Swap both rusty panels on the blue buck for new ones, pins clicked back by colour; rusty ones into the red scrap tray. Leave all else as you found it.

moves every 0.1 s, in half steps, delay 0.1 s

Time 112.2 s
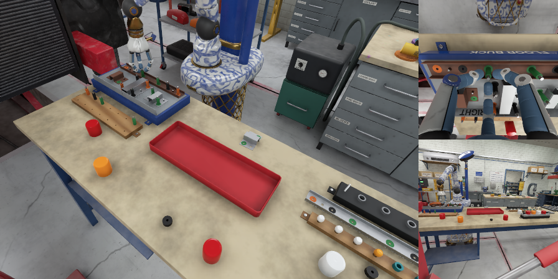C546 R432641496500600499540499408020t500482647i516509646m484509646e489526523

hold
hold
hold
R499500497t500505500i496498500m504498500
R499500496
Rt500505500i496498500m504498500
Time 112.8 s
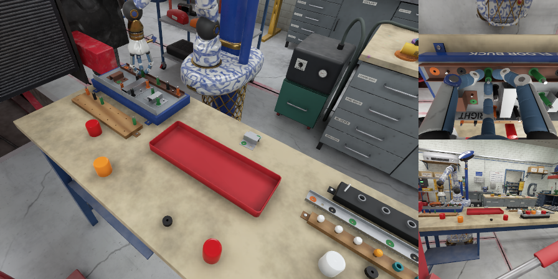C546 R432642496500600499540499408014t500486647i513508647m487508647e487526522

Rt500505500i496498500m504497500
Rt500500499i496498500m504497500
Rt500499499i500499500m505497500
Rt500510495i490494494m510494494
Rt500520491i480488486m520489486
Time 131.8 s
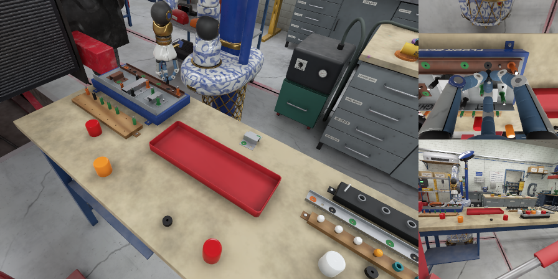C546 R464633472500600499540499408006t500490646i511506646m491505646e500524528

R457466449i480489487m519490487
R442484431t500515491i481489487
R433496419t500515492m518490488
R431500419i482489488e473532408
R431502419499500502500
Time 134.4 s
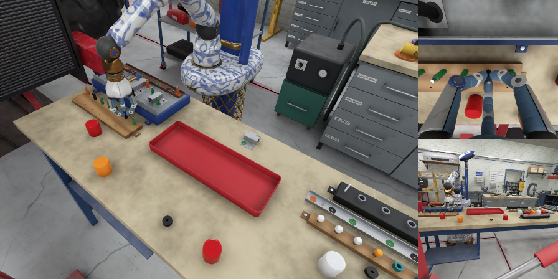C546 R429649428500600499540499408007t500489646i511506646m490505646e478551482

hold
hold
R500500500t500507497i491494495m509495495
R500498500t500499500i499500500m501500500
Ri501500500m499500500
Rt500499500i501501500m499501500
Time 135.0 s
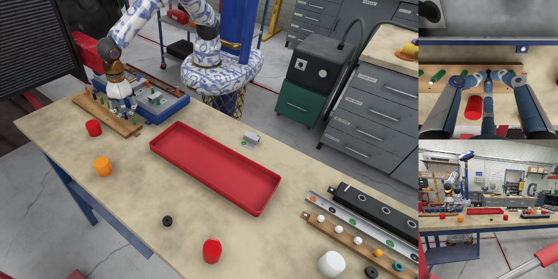C546 R429649428500600499540499408009t500488647i511507646m489506647e478551482

Rt500499499i501501499m499501499
R500498500t500498499i502501499m498501499
R500484500t500495500i505503500m496503500
R499464502i504502501
R503446503i502501501e513482511
R510436508e519474517
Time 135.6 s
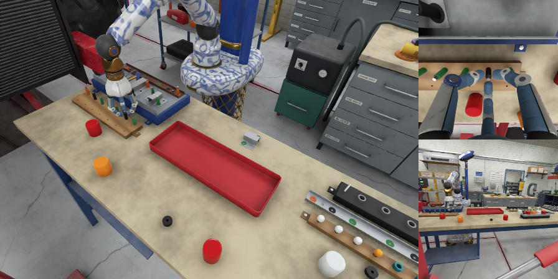C546 R429646428500600499540499408019t500483646i516509646m485509646e478550483

R538442526e532458535
R564454548e547442554
R583474561e552440563
R591490566e553446567
R593498568
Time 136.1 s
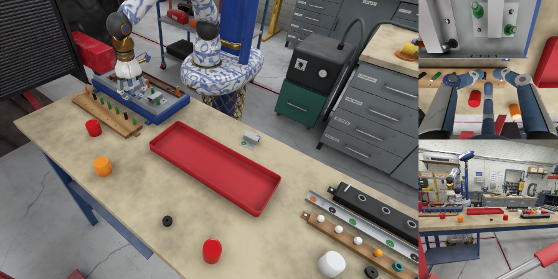C546 R440633437500600499540499408021t500482647i516509647m484509646e488537494

R593500568
R591500568
R591500566
R586504562
R578510557
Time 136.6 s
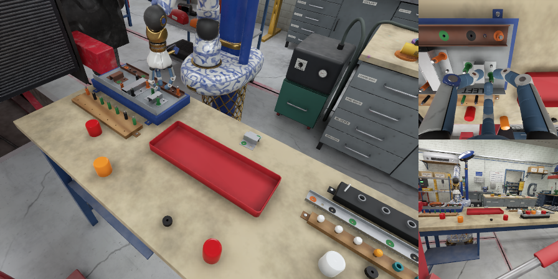C546 R467633457500600499540499408021t500482647i516509647m484510646e500526519

R553524538
R529538521
R510540508
R503532503
R500516500
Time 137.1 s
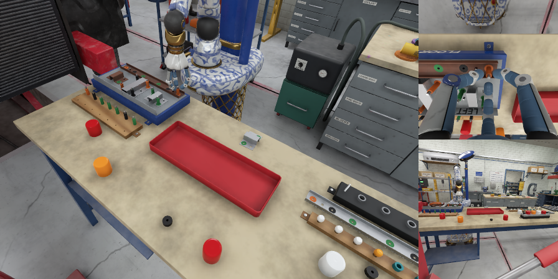C546 R476641464500600500540500408021t500482647i516509647m484510646e501525520

R500506500
R500500500
hold
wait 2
R501500498t500505500i496498500m504497500
R503502499
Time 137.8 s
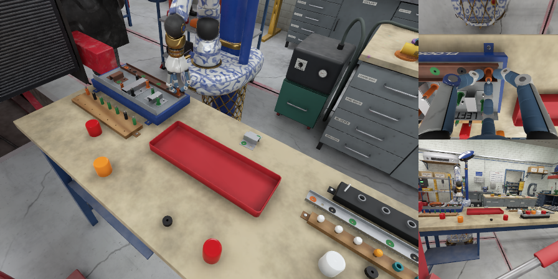C546 R476642464500600500540500408021t500482647i516509647m484510646e501525519

Rt500505500i495497500m504497500
R500500500t500505500i495497500m504497500
Rt500500499i495497500m504498500
Rt500499500i497498500m500500499
Rt500510495i489494493m511494493
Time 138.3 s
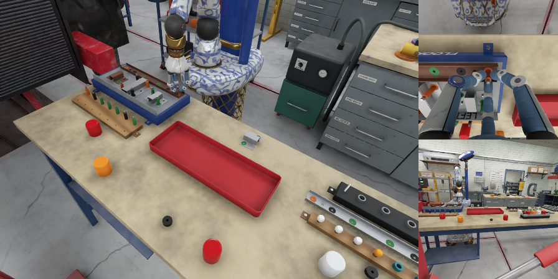C546 R477643464500600500540500408010t500486647i511506648m489507647e501526519

R500500500t500520490i479488485m521488485
Ri479488484m522487485
Rt500517491i481489486m520488487
hold
R500496500m519487487
R500488500
R500480500t500517490i480488485m521486485
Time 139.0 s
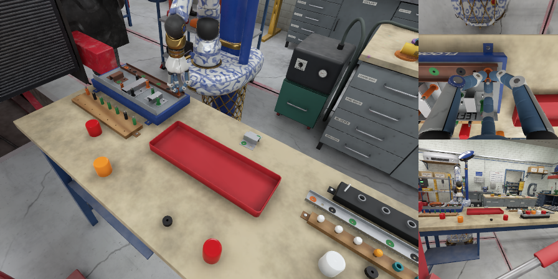C546 R477643464500600500540500408007t500489646i509505646m490506646e501526519

R500472500t500520488i477487482m524485482
R500468500t500522487i475486480m526484480
R500482500t500523486i474485479m527483478
Rt500517490i481489486m521486485
R500500500t500516491i482489487m519486486
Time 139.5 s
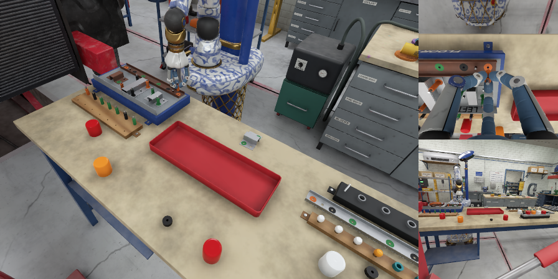C546 R477638464500600500540500408006t500489646i508505646m490507646e501525522

hold
R500496500t500515492i483490488m518487487
R500484500t500514493i484491490m517488489
R499470497t500513493i486492491m515489490
R488456487t500512493
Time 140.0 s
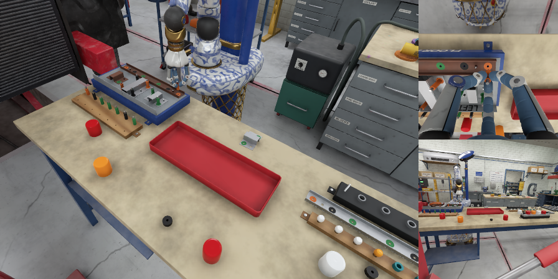C546 R476634463500600500540500408007t500489647i509505646m489506646e501524524

R474452472i487492492m514489491
R455466448t500512494i487493492
R438486429t500513493i486492491m515489490
R429498420t500514493i485492490m516489489
R427500419t500515492i484491489m518488488
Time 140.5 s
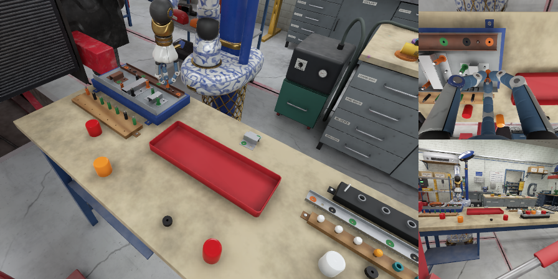C546 R464627449501600500540500408007t500488646i509505646m489506646e499527512

R427500419t500516491i483490488m518487487e476538411
R429502420
R429502418
R427502419
R429504420
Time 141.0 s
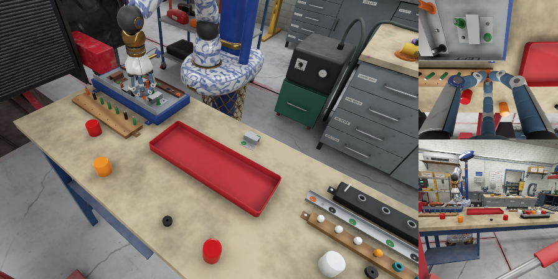C546 R445627427501600500540500408006t500488646i509505646m489506646e490540490

R430510420
R442532431
R452554445
R471566467
R488562485
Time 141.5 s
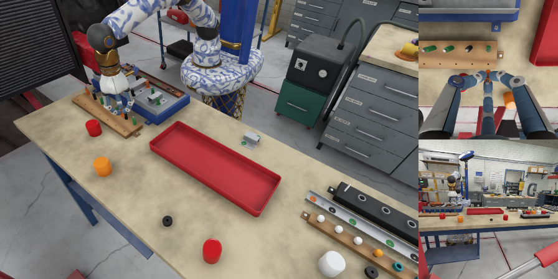C546 R432637411501600500540500408006t500488646i509505646m489506646e478558476

R499548497t499515492i484491489m517487488
R500532500
R500518500
hold
hold
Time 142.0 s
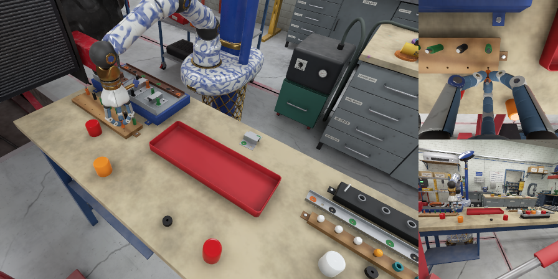C546 R431645411501600499540499408007t500488646i509505646m489506646e477560474

hold
R500500500499500502500
R500502500501500504500
R502504501500500506500
R502506501500500506500
R502510501
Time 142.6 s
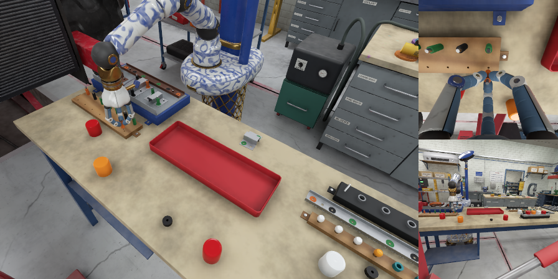C546 R431645411498600499540500408007t500488646i509505646m489506646e478560474

R501516503
R500518500
R500518500
hold
hold
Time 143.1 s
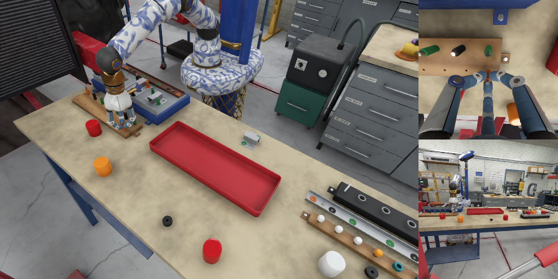C546 R432650411496600499540501408007t500488646i509505646m489506646e479560473

R500500500
hold
Rt499512494i488493492m513490491
Rt500504499i496498498m505496498
R500498500t500499500i501500500m499500500
Rt500499500i501501500m499501500
Rt500498499i501501499m499501499
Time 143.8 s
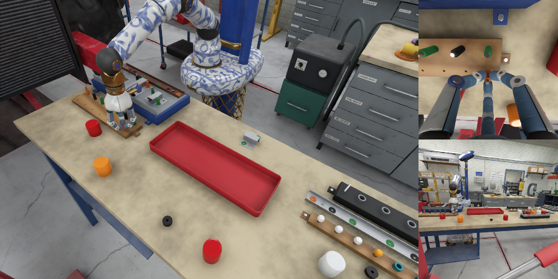C546 R432649411496600499540501408010t500486647i510506646m488507647e479560473

Rt500498499i502501499m498501499
R500496500t500495500i505503500m495502500
R500482500t500490500i510506501m491505500e506496500
R500466500t500486500i514508501m487508500e508492503
R500452500500498500500t500486500i513508500m488507500e506486508
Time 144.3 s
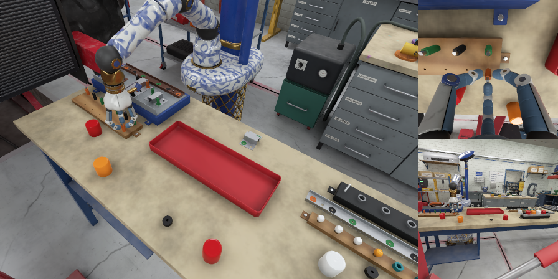C546 R432646411496600499540501408031t500476647i520511646m479511646e480559474

R498442506500496500500i509505500
R489438530501490498500t500496500
R482440557501484498500
R473462582501480498500m500501500
R468484597503480499500
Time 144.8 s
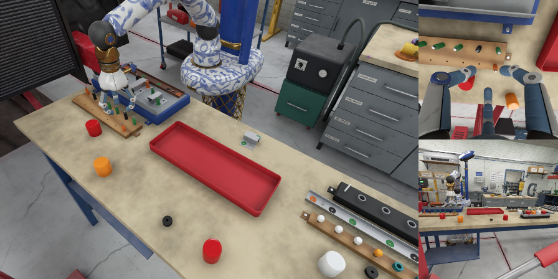C546 R428632422497600498550500413050t500467647i528516646m471516646e480549483

R466496603503482499500
R467500605503484499500
R467500607501482498500
R467498605501482498500
R466498603503482497500e494478542
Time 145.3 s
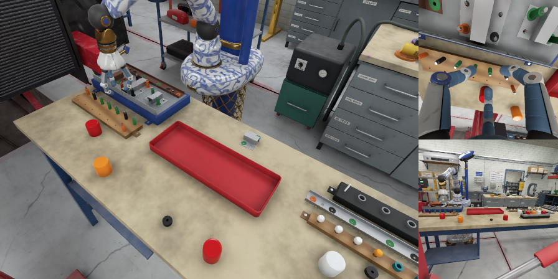C546 R419631449498600498564500423050t500467647i528516646m472517646e478538498

R465500604503484497500
R466500603503484499500
R468498603503482499500
R468500603503482499500
R469504595503484499500
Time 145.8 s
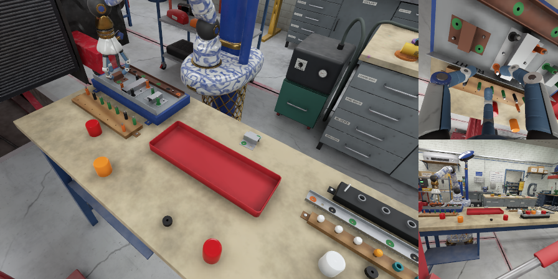C546 R411631474500600499574500433050t500467647i528516646m472517646e476534507

R476512574501486498500
R484522552500490500500
R493528527502494501500
R497526509
R500516500
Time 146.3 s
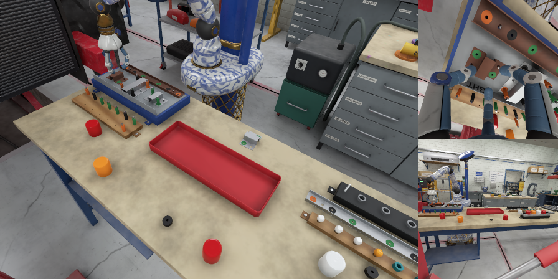C546 R406636489500600500581500441050t500467647i528516646m472517646e472534513

hold
hold
hold
R498514499
R498528499498500499500
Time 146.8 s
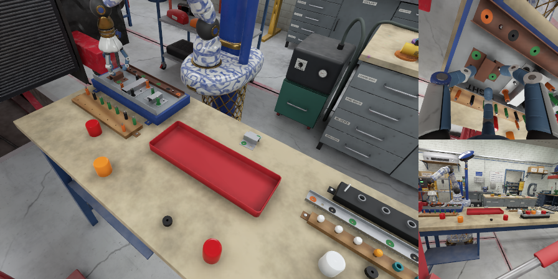C546 R406639489500600500580500441050t500467647i528516646m472517646e471535512

R501532498
R501526498
R501516498
R500506500
hold
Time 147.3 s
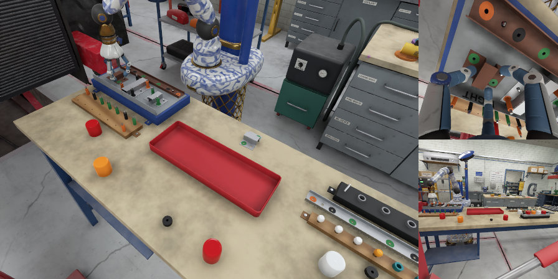C546 R406645488501600499580499441050t500467647i528516646m472517646e468536511

hold
Rt500508500i495497501m504497501
Rt500505502
Rt500505502i495497500m505497500
Rt500505502i494497500m506497500
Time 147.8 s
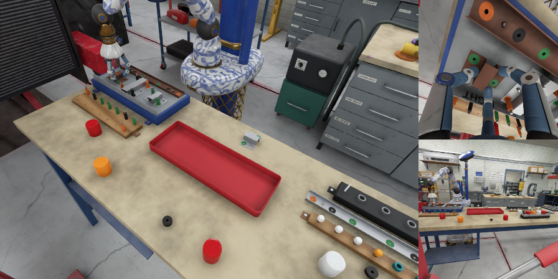C546 R406645488500600499580499441040t500472648i524514647m475514647e469536511

Rt500505501i496498499
Rt500506501
Rt500508500i497497499m503498499
Rt500512497i496496498m504496498
Rt500517494i495495499m505495498
Rt500518493i495494498m505494497
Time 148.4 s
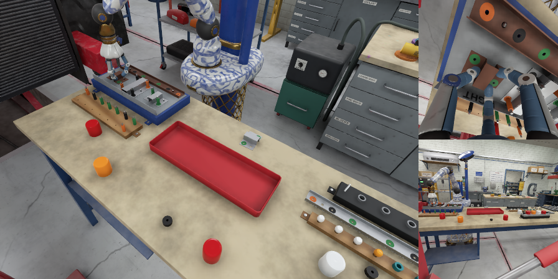C546 R405644489500600499580499441032t500476650i520513647m480513647e469536511

Ri495492498m505493497
Rt500517493i495491497m505491497
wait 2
R501498496498498499500
R501486498
R501472498
R503460499
R503454497
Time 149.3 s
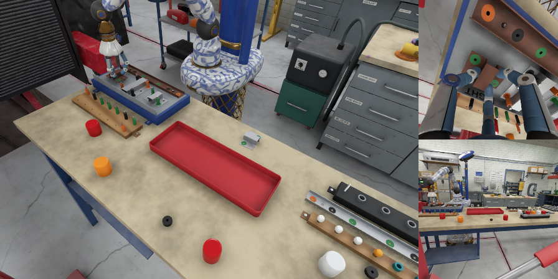C546 R406640488500600499581499441031t500476650i519513647m480513647e470535512

R504450495
R514452486
R537464460e533488497
R560478436
R574490422
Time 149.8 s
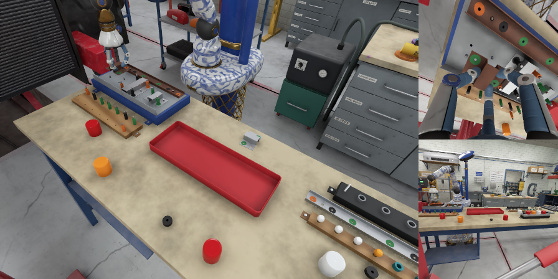C546 R413630480500600499581499441031t500476650i519513647m480513647e478531513

R574496422
R575500420500498500500
R577500419
R579500420
R577498421
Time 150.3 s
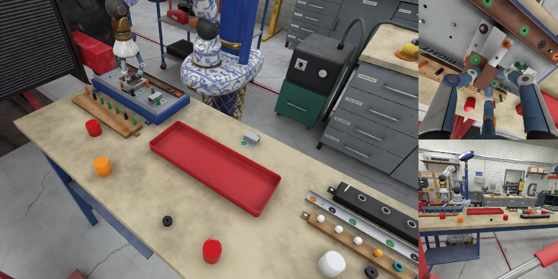C546 R434629459500600499581500442031t500476650i519513647m480513647e486530510

R577498421
R577500419500500500500
R577500419
R577500419
R577498421e523516459
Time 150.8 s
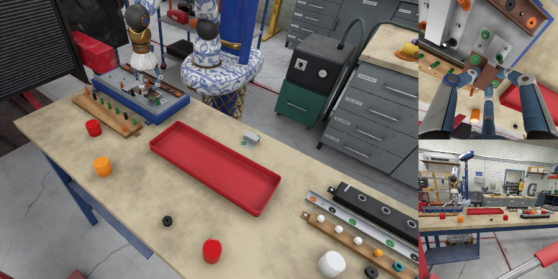C546 R455629438500600500581500442031t500476650i519513647m480513647e491532502

R577500421
R577500419
R577500421500500500500
R577500419
R577502419
